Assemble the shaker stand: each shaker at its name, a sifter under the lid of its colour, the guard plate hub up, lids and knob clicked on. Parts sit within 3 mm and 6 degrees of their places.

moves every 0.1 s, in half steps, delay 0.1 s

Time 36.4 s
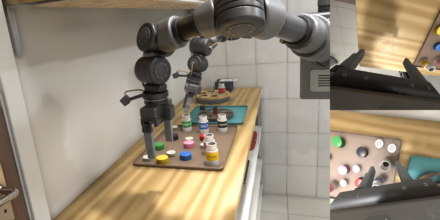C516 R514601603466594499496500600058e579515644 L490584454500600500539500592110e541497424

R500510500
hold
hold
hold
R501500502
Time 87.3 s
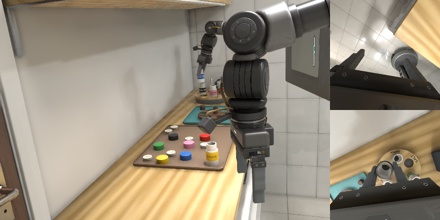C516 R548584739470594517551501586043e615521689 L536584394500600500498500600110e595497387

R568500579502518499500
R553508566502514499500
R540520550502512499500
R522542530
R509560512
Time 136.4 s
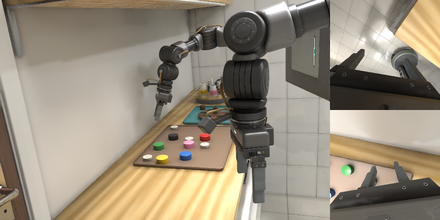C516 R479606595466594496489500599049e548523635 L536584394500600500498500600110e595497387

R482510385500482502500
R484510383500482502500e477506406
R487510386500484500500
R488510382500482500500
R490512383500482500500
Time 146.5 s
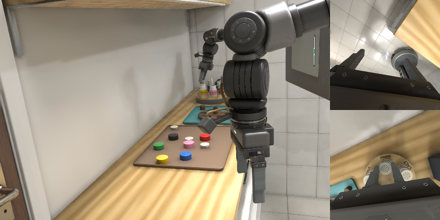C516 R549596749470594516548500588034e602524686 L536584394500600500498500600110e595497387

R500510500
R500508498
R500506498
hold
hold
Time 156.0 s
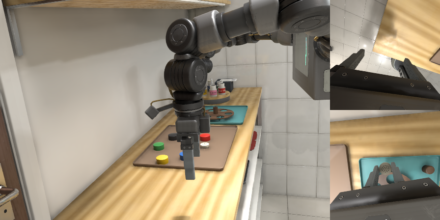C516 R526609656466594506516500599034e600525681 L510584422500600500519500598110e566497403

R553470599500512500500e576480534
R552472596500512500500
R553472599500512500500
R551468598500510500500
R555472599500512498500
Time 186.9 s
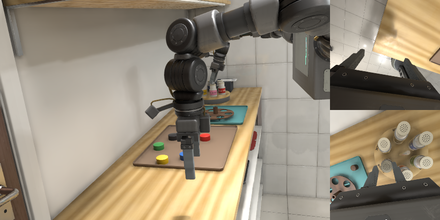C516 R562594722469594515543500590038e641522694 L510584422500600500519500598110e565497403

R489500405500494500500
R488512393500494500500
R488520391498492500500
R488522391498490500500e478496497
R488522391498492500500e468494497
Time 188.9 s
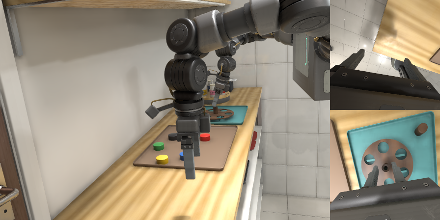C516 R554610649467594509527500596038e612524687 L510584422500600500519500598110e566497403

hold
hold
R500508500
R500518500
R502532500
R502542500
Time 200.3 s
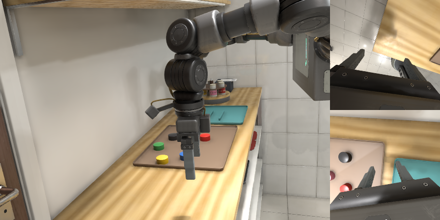C516 R513605618466594500500500600059e576523660 L510584422500600500519500598110e566497403

R458518396500488502500
R458516396500488500500
R461516401500488500500
R464518407500488500500
R472522428500492502500
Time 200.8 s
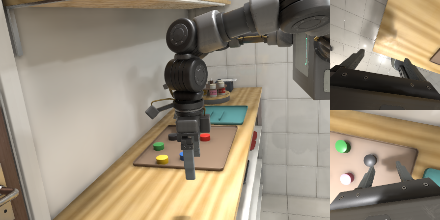C516 R502610591466594497489500599059e562526639 L510584422500600500519500598110e566497403

R480524452500494502500e483514451
R491524475
R496520491
R500516500
R500510502
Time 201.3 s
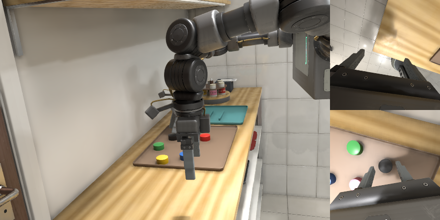C516 R497616580466594495484500599059e558530627 L510584422500600500519500598110e565497403

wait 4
R500500500
hold
hold
hold
R500506500
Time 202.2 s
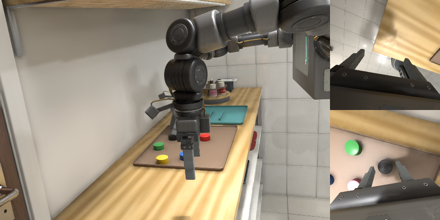C516 R497618580466594495484500599059e558531627 L510584422500600500519500598110e565497403

R500512500
R500522498
R500526498
R500524500
R500516502
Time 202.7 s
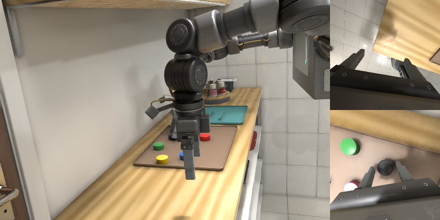C516 R497622580466594495484500599059e558534627 L510584422500600500519500598110e565497403

R500508500
R500504500
R500502500
hold
R500500500500500500460
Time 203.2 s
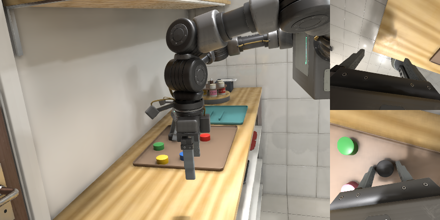C516 R497624580466594495484500599059e558536626 L510584422500600500519500598110e565497403

R500500500500500500460
R500500500500500500460
R502500500500500500460
R502500500500500500490
R500500500500500500490
R500500500500500500490
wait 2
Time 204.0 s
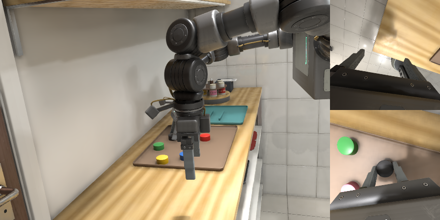C516 R497624580466594495484500599044e558536626 L510584422500600500519500598110e565497403

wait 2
R501480502
R503464507
R507456524500502500500
R514460546498506500500e512466544
R523468577500510500500
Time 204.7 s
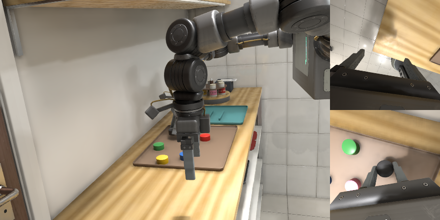C516 R498618583466594495485500599044e558532629 L510584422500600500519500598110e565497403

R530476599500512498500
R532480610500512498500
R533482612498512500500
R533482612500512500500e552484584
R534480611500514500500e552478576
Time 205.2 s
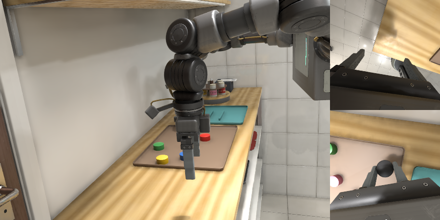C516 R506612608466594498495500600044e568527649 L510584422500600500519500598110e566497403

R534478611500514500500
R536480611500514500500
R535482613500514500500
R534480611500512500500
R532480610500512498500e562484551
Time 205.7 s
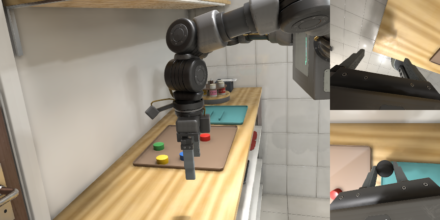C516 R515606637465594502508500600044e584524669 L510584422500600500519500598110e566497403

R532480610500514498500e559484545
R534480611500514500500e562490543
R534482611500514500500e561492539
R534480611502514500500
R533482612502514500500
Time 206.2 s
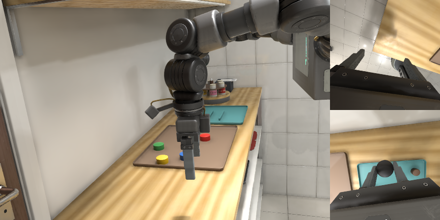C516 R523601666466594506519500598044e600521681 L510584422500600500519500598110e566497403

R534480611500512500500
R533478612500512500500
R536480611500514500500
R534482611500514500500e534488512
R534480611500514500500e528490511
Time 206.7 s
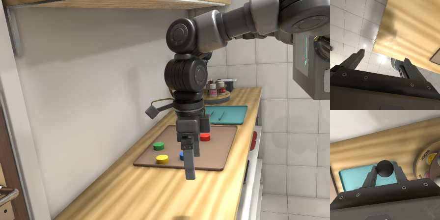C516 R532596694467594510530501595044e614520687 L510584422500600500519500598110e566497403

R532478608502514500500e523492507
R536482611502516499500
R533484612502516500500
R533484612500514500500
R534488611500512500500
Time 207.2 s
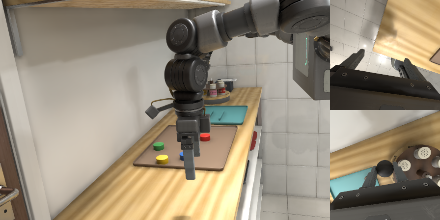C516 R541592723469594514542501591044e618518689 L510584422500600500519500598110e566497403

R531490604502510499500
R527494595502510499500
R522504575502510499500e427514469
R514512553502508500500e433526468
R507518530e459528480
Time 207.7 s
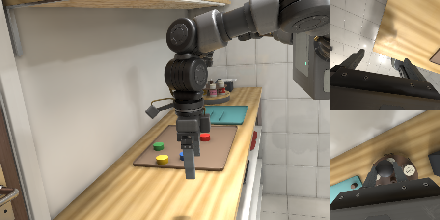C516 R548591746470594517550500587044e606520684 L510584422500600500519500598110e566497403

R503520513
R501516504
R500512500
hold
R500504498
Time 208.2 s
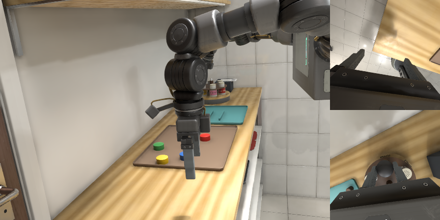C516 R549595749470594517551500586044e600524681 L510584422500600500519500598110e566497403

R500502500
hold
hold
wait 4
R500502500
hold
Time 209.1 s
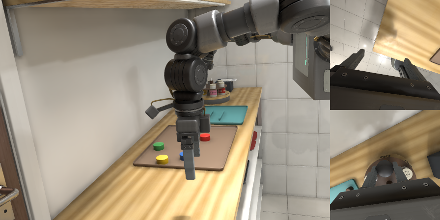C516 R549595749470594517551500586044e600525681 L510584422500600500519500598110e566497403

R498506500
R500508500
R500510500
R500510500
R500514500
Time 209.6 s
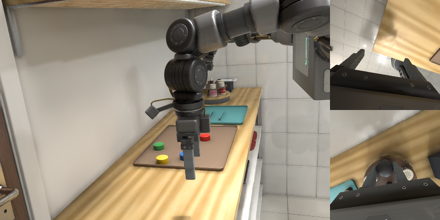C516 R549596749470594518551500586044e600526681 L510584422500600500519500598110e566497403

R500518500
R502522499
R500520500
R500510500
R500504498
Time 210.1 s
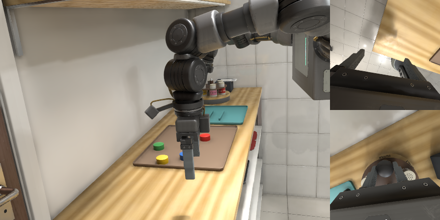C516 R549600749471594517551500586044e600528681 L510584422500600500519500598110e566497403

hold
hold
hold
R500508500
R500514500
R500516500
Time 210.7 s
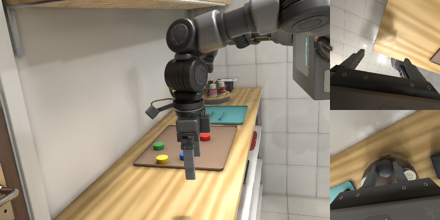C516 R549600749470594518551500586044e600529681 L510584422500600500519500598110e566497403

R500520500
hold
hold
hold
R500510500
R500500500
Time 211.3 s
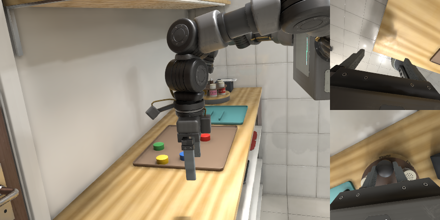C516 R549601749470594518551499586044e600529681 L510584421500600500519500598110e566497403

R500496500
R500492500
hold
hold
hold
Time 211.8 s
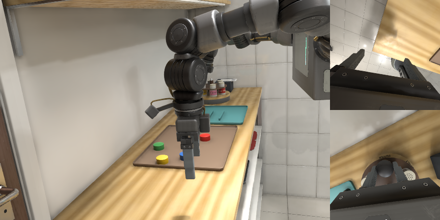C516 R549600749470594517551500586044e599528681 L510584422500600500519500598110e566497403

hold
hold
R500502500
R500506498
hold
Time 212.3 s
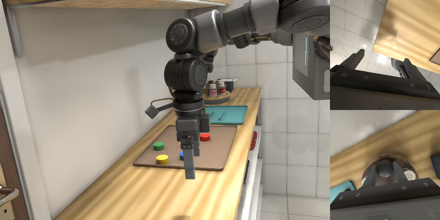C516 R549600749470594517551500586044e599528681 L510584422500600500519500598110e566497403

R502502500500500500510
hold
hold
hold
hold
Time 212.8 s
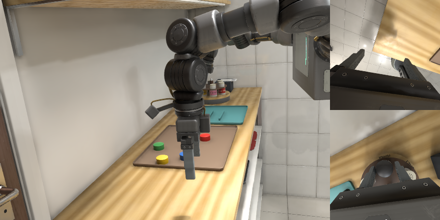C516 R549601749470594517551500586054e599529681 L510584422500600500519500598110e566497403

hold
R500480498
R499460496500500500505
R498454483
R498460463500496500500
R496474439498492500500
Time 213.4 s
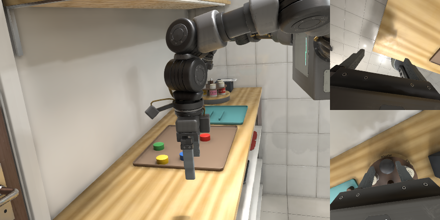C516 R548594747470594518551500586059e601524682 L510584422500600500519500598110e566497403

R495486423500488500500
R492498404500486500500
R488500391500486500500
R487506380498486500500
R488512376498484500500e533506510
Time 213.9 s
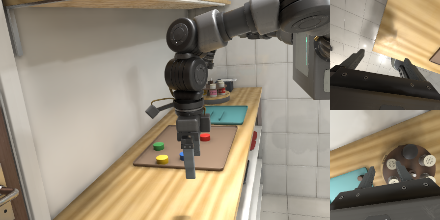C516 R546591724469594515541499591059e622522690 L510584422500600500519500598110e566497403

R490516375498484500500e518502504
R489518378498484500500e504502501
R489520378498484500500e492506498
R488520376496484499500e482506496
R490520376496484499500e475506494
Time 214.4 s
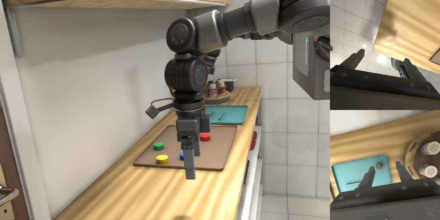C516 R543595693467594511529499596059e626523691 L510584422500600500519500598110e566497403

R490520376498484500500e465504490
R489520378498484500500
R489520378498486500500
R489518378499486498500
R489518378499484498500
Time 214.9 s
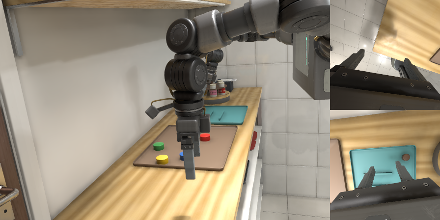C516 R540599662466594506516500599059e617524689 L510584422500600500519500598110e566497403

R489516380500484500500e428502467
R489516380500484500500e423502462
R489516380498484500500e420502455
R489518380498486500500
R489516380500486500500e414502437
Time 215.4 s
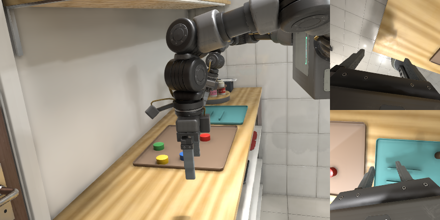C516 R537604631466594501502500600059e597526679 L510584422500600500519500598110e565497403

R489514378500484500500e414498429
R489516380500484500500e417502423
R490518383498484500500e420496420
R489514380498484500500e425484409
R490514383500486500500
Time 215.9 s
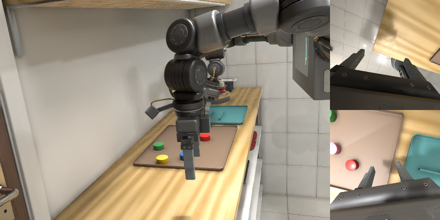C516 R534608600466594496488500599059e576526661 L510584422500600500519500598110e566497403

R492514385500486500500
R491514389500486500500
R491518406500488500500
R494522429500490502500
R496524456498494501500e486514464
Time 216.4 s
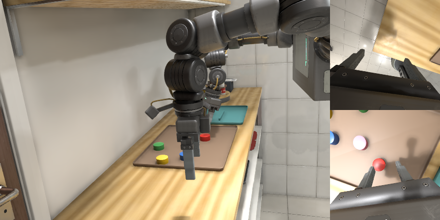C516 R531612573467594493477499597059e561527637 L510584422500600500519500598110e566497403

R499524479e493512484
R499520494e499514494
R502514500
hold
hold
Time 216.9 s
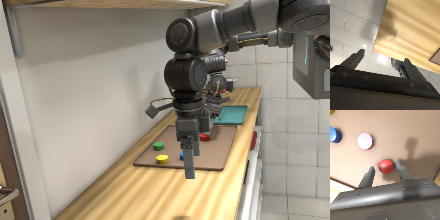C516 R531617569467594491475500597059e559531632 L510584422500600500519500598110e565496403

R500500500
hold
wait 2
R500504500
R500512500
R500522500
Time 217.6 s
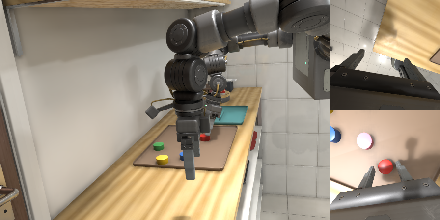C516 R531618569467594491475500597059e559532632 L510584422500600500519500598110e566497403

R500526500
R500524498
R500516498
R500510500
hold
